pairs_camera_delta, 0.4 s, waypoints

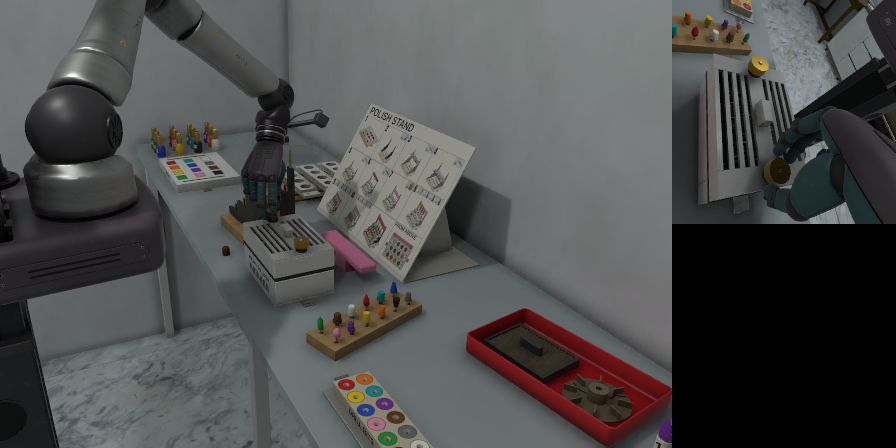R -130 -29 1242, -1 91 41, -16 40 -90, 31, tips 15 24 124, 24 70 125, 6 70 125, -10 40 63, -22 39 59. Base. Camera 599, 1 -92 -40

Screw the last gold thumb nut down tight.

position x=+0 y=+0 z=+0 rotation rx=-0.1 ry=-55.6 rz=-24.8 thumb thumb_x=+0 thumb_y=+0 thumb_z=+0 index index_x=+0 index_y=+0 index_z=+0 middle middle_x=+0 middle_y=+0 middle_z=+0 ring ring_x=+0 ring_y=+0 ring_z=+3 little little_x=+0 little_y=+0 little_z=+0 | base forward=+0 left=+0 turn_left=+0.0
